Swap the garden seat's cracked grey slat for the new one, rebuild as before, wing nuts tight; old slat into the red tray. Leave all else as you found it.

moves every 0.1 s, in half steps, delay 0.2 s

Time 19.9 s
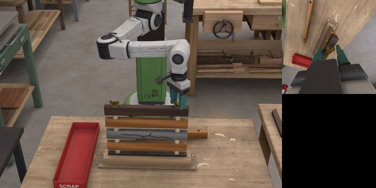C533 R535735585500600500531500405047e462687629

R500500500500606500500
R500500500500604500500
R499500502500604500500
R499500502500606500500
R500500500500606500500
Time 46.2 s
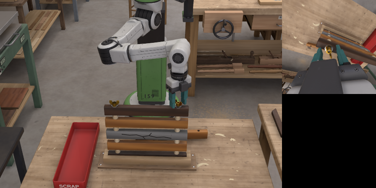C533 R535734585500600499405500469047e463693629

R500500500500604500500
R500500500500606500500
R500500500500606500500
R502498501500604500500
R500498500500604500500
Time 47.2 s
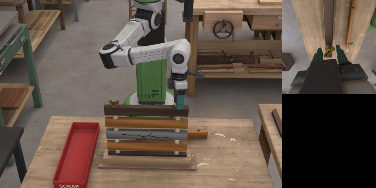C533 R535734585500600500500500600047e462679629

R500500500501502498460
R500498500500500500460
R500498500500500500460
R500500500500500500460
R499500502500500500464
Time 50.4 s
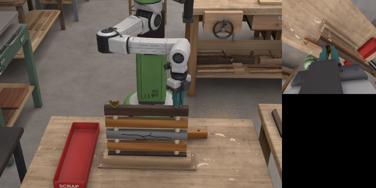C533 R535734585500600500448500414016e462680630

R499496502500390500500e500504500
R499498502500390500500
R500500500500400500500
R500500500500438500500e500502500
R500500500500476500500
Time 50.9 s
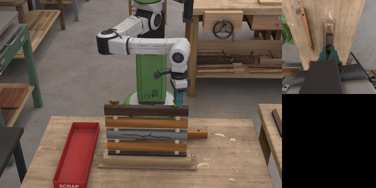C533 R535733585500600500534500406016e461682630

hold
hold
R499496502
R499492502
hold
hold
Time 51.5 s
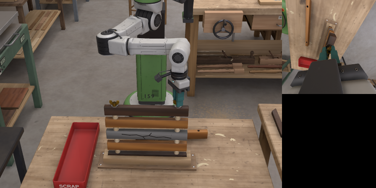C533 R535733585501600500544500410016e461682630

hold
R500482500
R501466505
R503456520500502500500
R505456540500506500500
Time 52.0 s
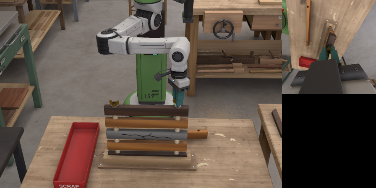C533 R535730585500600500544500410016e461680630

R511472566500510500500e484474512
R513494586502512501500
R516520590502514501500
R518544582500516500500
R519568559501516498500
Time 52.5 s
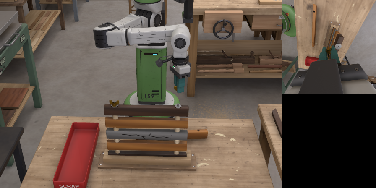C533 R537724601500600500537500407016e457676632

R519586536503516499500e503542495
R516598516502516501500
R514600503500516500500
R514602499498516499500
R514602499498516499500
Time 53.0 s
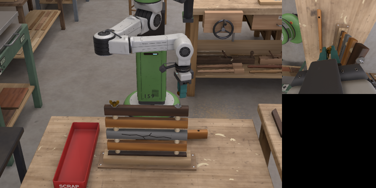C533 R542745612500600500522501402016e459689631

R514600499500516500500e517560498
R514600496500516500500e518560501
R514600496498516499500e518566505
R515602497498516499500e519564506
R513602498500516500500e523564508
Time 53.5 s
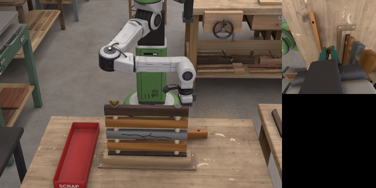C533 R546776611500600500505500400016e463707631

R510600499500514500500e521562512
R507600499498510499500e520556514
R504596500
R500578500
R500556500
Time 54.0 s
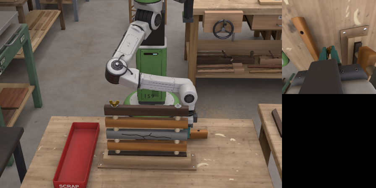C533 R549804611500600500495500400016e469722634

R500536500
R500520500
R500508500
hold
hold
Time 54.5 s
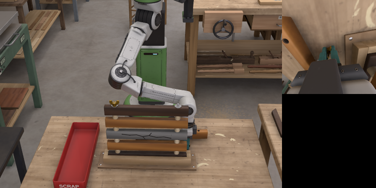C533 R549813611500600500495500400016e471728636

hold
R500498500500500500531
hold
hold
hold
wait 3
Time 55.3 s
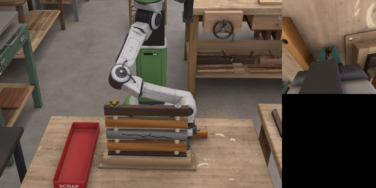C533 R549813611500600500495500400033e471728636

hold
hold
hold
R500484500
R500464500
R497436501e486464488
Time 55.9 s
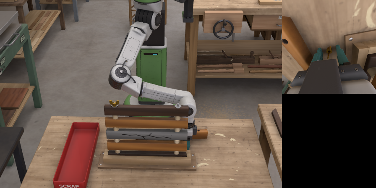C533 R549812611500600500495500400047e471727636

R492416502e478452485
R476408502
R460410502
R444414505
R434420506
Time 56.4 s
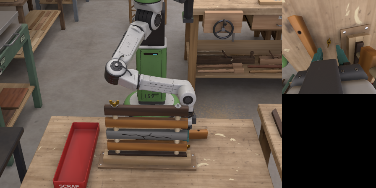C533 R544791611501600500495500400047e462716635

R431422504e438442524
R431422504e440438528
R433422505
R432424507
R432424507
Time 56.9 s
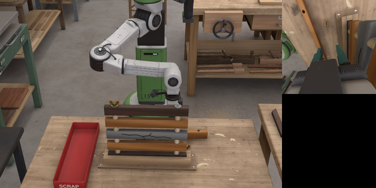C533 R527771612501600500495500400047e445700642

R433422505
R431422504
R431422504
R433422505
R433424505e464440555
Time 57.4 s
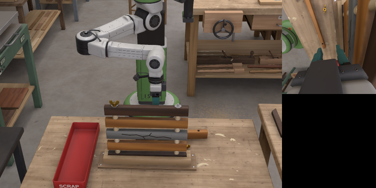C533 R509750614501600500495500400047e431687655

R431426500e469446554
R429428492e477454549
R426436476e482468540
R425448457e491478525
R429466439
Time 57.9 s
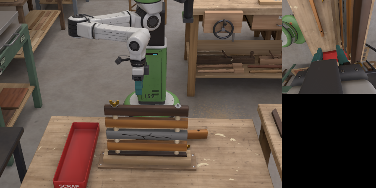C533 R488729612501600500495500400047e423674669

R433480427
R441490422
R450498426
R465502443e515498474
R477502464
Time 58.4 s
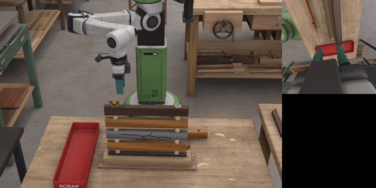C533 R471723593501600500495500400047e425674666

R489500482
hold
hold
hold
hold
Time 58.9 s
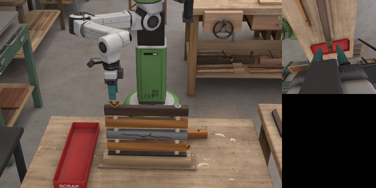C533 R468723588501600500495500400047e426673664

hold
R500512500
R500528500
R500542500
R500546500
R502536501
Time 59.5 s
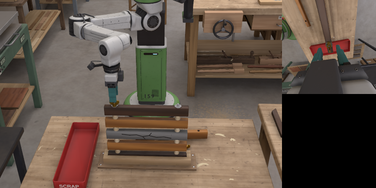C533 R468730588500600500495500400047e426677663

R501522503
R499510502
hold
R500500500
R500500500500500500460
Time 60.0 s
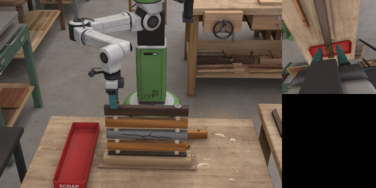C533 R467735588500600500495500400047e425680664

R500500500500500500460
R500498500500500500460
hold
hold
R500500500500500500460
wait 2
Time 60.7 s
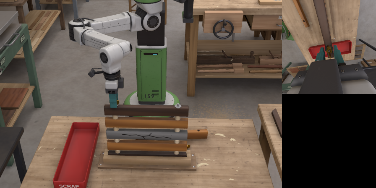C533 R467735588500600500495500400018e425681664

hold
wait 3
R502498501500458500500e501498498
R502498501500418500500
R500498500500402500500e500502500
R500498500500402500500
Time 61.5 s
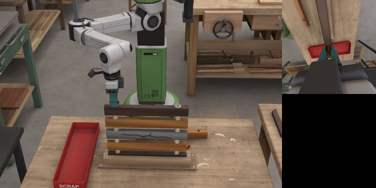C533 R467735588500600500524500403017e425681663

R500498500500400500500e500504500
R502498501500400500500
R502498501500402500500e499502502
R500498500500402500500
R499498502500400500500
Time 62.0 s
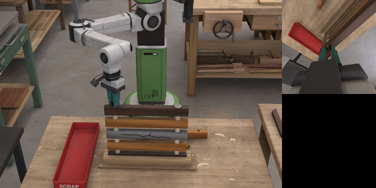C533 R468735588500600500592500461017e426682663

R499498502500400500500e498504503
R499498502500402500500
R500498500500408500530
R500498500500442500500e500500500
hold
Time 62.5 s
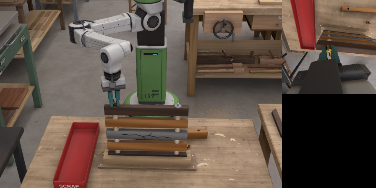C533 R468735588500600500587500549017e426684663

hold
R500500500500500500500
hold
R500500500500506500500
R499500502500544500500
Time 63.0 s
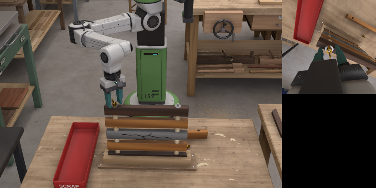C533 R468735588500600500582500557047e426683663

R499500502500582500500e500498500
R500498500500600500500
R500498500500604500500e500494500
R502500501500606500500e500492500
R500500500500606500500
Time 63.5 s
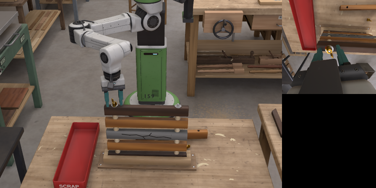C533 R467735588500600500600500500047e426683663

R500500500500606500500e500494500
R500500500500604500500
R500498500500604500500e501488503
R500500500500604500500
R501498503500606500500
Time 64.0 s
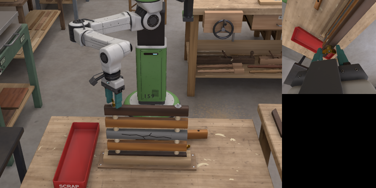C533 R467735588500600500546500411047e425681663

R502496501500606500500e499490502
R500500500500604500500
R500500500500604500500e501490498
R500502500500604500500
R500498500500604500500e502486501
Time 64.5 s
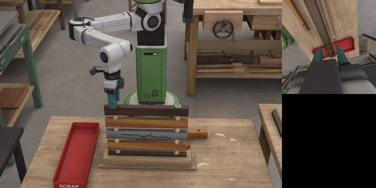C533 R468735588500600500452500412047e425679664

R500500500500606500500
R500498500500606500500
R500498500500604500500e500492500
R502500501500604500500
R502500501500606500500e502484501
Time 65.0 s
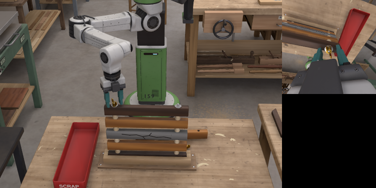C533 R468735588500600500402500482047e426677664

R499500502500606500500
R497498501500604500500
R500498500500604500500e500490500
R502500501500606500500
R502500501500606500500e502486501
